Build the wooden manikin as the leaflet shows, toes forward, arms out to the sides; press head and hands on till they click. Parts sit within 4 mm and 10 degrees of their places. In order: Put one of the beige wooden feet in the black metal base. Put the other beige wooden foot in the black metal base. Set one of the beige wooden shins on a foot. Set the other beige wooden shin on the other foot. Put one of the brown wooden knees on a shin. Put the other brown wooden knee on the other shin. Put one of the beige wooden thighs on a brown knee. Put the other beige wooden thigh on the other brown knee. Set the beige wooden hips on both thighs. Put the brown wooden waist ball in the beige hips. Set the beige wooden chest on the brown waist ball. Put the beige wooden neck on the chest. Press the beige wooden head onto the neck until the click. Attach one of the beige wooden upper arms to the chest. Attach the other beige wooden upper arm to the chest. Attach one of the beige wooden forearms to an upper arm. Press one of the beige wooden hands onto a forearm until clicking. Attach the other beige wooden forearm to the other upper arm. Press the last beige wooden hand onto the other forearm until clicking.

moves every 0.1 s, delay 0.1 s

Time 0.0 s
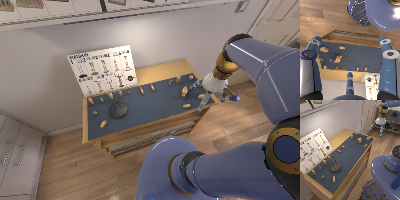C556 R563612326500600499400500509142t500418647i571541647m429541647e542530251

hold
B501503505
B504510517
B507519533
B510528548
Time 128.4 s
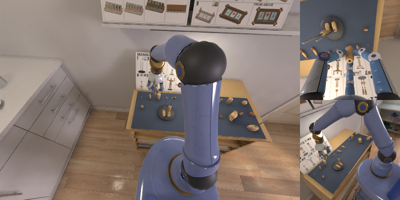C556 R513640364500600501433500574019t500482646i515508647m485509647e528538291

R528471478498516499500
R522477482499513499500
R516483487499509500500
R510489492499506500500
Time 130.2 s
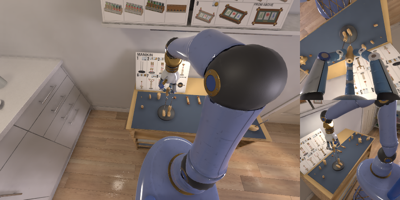C556 R526631353503600500455501589019t500482647i515509647m485508647e533533280

R500510500i494496497m507497496
R500508500
R500507500
R500506500
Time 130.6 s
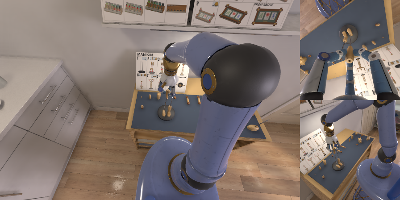C556 R526634353504600500455502589019t500482647i515508647m485509646e533534282

R500504500
hold
R500500500
hold
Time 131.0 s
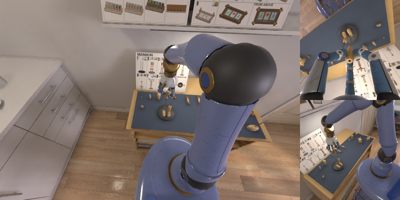C556 R526636353504600500455502589019t500482647i515508647m485509646e532534282

hold
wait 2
R500502500t500505498i495497498m505496498
R500506500t500504498i496497498m504497499
R500512500i496498498
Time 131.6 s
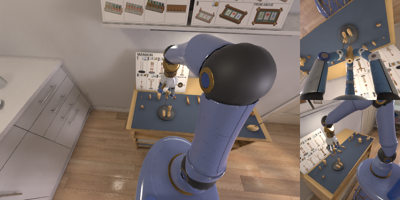C556 R526636353504600500455502589019t500482647i515508647m485509646e532534283

R500517500t500503498i497498498m504498498
R500521500i497498499
R500524500500500498500t500503499m503498499e490505512
R499526500500500494500
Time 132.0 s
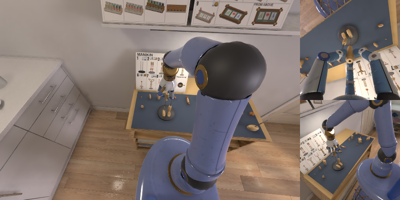C556 R526644353504600500455502589020t500482646i516509647m484509646e530536287

R498526500500500490500
R498526500499500485500t500503499
R497526500499500481500i498499499
R496527500499500481500t500502499
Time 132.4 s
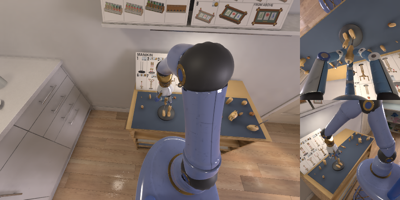C556 R525656353522598499456511589020t500482647i515508647m484509647e519541295

R497526500499500482500
R498526500499500486500
R499526500499500491500
R500524500500500495500
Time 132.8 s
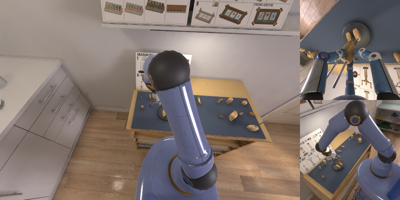C556 R525667353544590497460523589021t500481647i515509646m483509647e507551302

R500520500
R500515500
R500510499
R500506500
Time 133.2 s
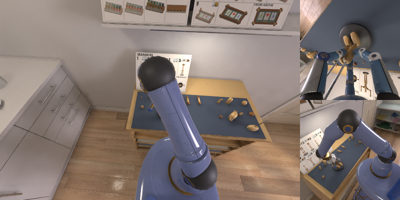C556 R525675353547588497460524589021t500481647i515509646m484509647e503555305

hold
hold
hold
Rt500501500i499500500m502499499
Rt500499500i499500500m500499500
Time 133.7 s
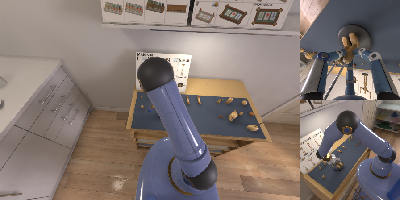C556 R525676353546589497460524589021t500481647i515509647m483509647e503556306

Ri501500500m499501500
Rt500498500i502501500m498501500
Rt500498500i503501500m498502500
Rt500497500i503502500m497502500
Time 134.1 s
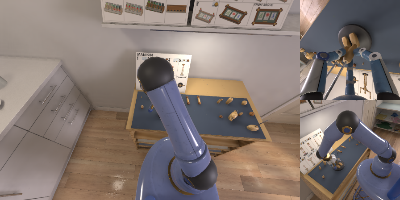C556 R525676353546589497460524589025t500479647i517509647m482510648e503556306

Rt500492500i507504500m493504500
Rt500494500i506504500m494503499
hold
hold
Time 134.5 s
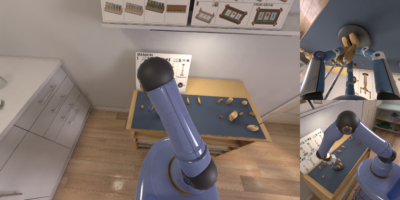C556 R525676353546589497460524589038t500472647i523513647m476513647e503556306

Ri501501500m500501500
hold
R500498500
R500495500
R500488500
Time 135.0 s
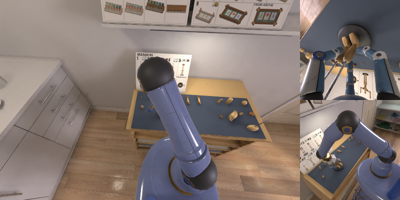C556 R525675353546589497460524589040t500472647i524514647m476514647e503555305

R501479499
R500468500
R500457500
R500448500
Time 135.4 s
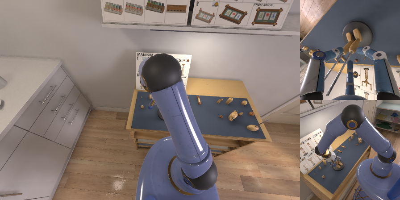C556 R525659353546589497460523589040t500472647i524514647m476514647e508548299

R501442500
R503445503499500501500
R505456507498499502500
R509474512498497504500
